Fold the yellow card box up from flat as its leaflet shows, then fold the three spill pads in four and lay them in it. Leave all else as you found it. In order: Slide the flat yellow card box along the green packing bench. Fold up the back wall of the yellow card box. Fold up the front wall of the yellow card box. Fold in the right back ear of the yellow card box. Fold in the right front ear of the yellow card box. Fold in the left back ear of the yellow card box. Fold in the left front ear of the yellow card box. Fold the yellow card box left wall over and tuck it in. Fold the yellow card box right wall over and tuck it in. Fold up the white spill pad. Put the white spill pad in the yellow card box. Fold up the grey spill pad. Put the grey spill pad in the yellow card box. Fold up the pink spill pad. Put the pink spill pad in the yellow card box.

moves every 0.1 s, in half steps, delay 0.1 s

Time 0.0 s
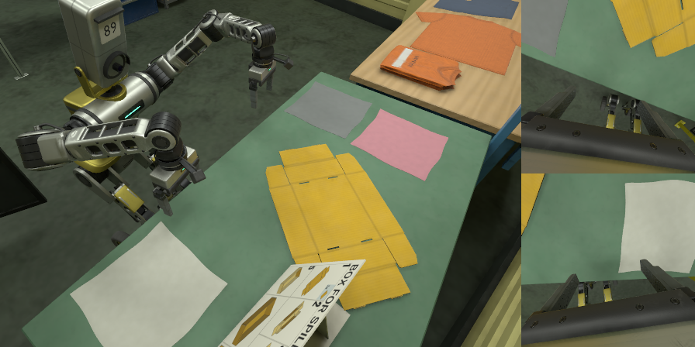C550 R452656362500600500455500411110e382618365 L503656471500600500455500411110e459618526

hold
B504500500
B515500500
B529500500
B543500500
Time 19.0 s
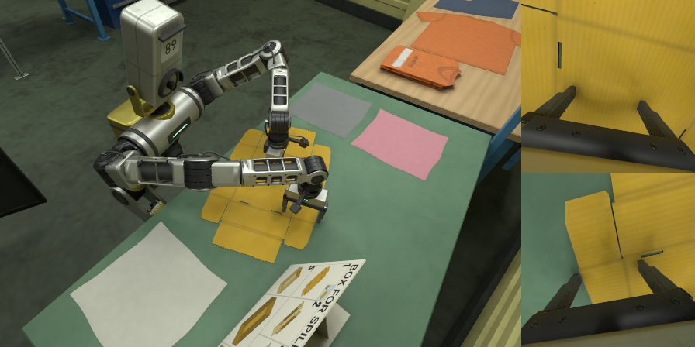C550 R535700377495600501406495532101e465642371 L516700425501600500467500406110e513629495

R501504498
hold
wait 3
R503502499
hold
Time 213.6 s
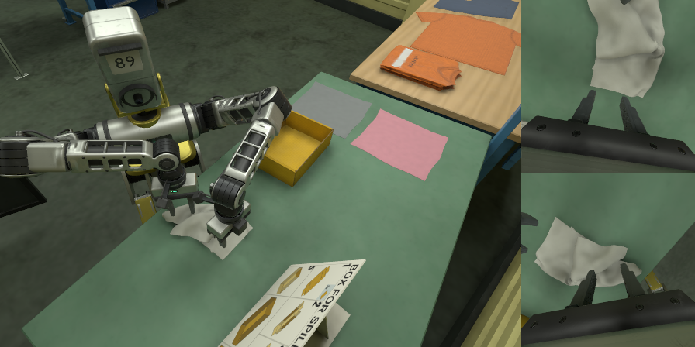C550 R446681365501600494401500486044e376615357 L481686348495600504561500579044e509622414

R484546479506532500500e491510490 L491542488496500494500
R485554482506530500500e495516485 L493544491496500494500
R489568488506524500500e502522482 L496546494
R496572494504516499500 L498544499
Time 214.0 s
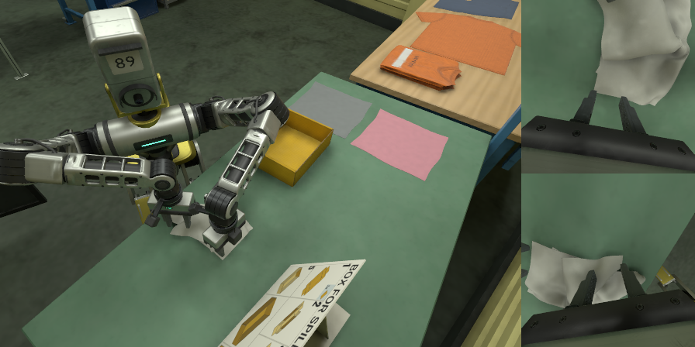C550 R443692361499600499400500509044e374617354 L479695346500600501562500579041e507624410

R500546500 L500528500
R500516500500502500500
R500500500500500500497
hold
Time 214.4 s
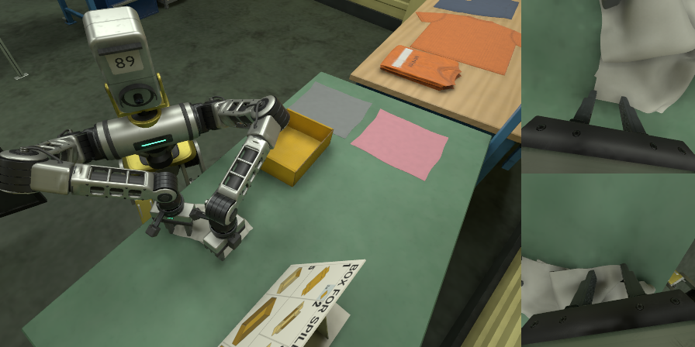C550 R443700361500600500401500514044e375621352 L479700346500600501561500579041e508626409

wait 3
R500502500
L500502500
R500502500 L500504500
R500504500
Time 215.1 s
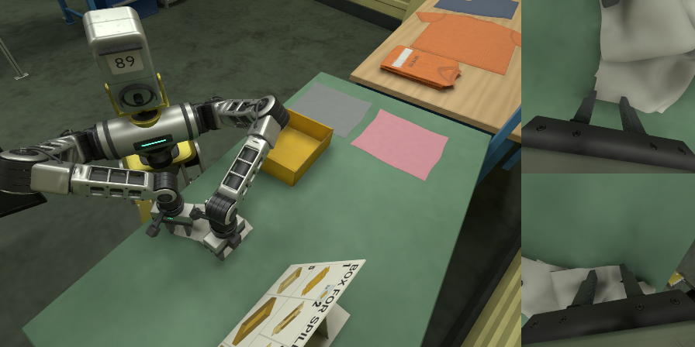C550 R443700361500600500401499514041e375621352 L479700346500600500561500579041e508626409

R500504500500500500495 L500502500500500500494
L500504500
R498504499500500500497
hold
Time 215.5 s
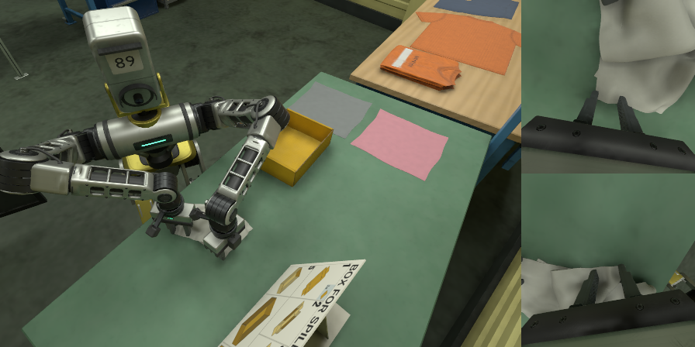C550 R443700361500600500401500514033e375621351 L478700346500600500561500579035e508626409

R498504499499500502500
L500506500
R498504499499500502496 L500506500500500500494
L500504500
